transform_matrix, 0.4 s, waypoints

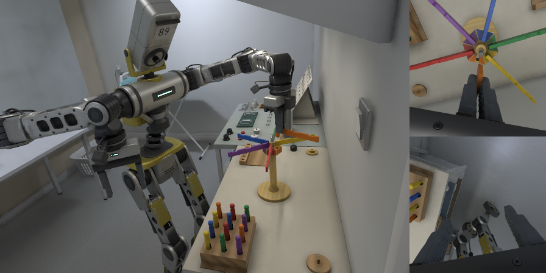R 360 -385 269, 1 -1 -100, -58 -82 0, 74. L 551 96 271, 0 0 -100, 13 99 0, 5. Base. Camera 910 -649 628, -63 66 -40, 76 64 -13
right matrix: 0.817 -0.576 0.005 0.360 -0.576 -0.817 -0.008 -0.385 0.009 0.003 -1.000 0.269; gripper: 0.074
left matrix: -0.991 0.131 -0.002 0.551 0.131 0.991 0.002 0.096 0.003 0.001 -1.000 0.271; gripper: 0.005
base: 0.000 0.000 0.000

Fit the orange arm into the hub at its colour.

right matrix: 0.817 -0.576 0.005 0.360 -0.576 -0.817 -0.008 -0.385 0.009 0.003 -1.000 0.270
left matrix: -0.991 0.135 0.005 0.551 0.135 0.991 0.001 0.093 -0.005 0.002 -1.000 0.240; gripper: 0.000
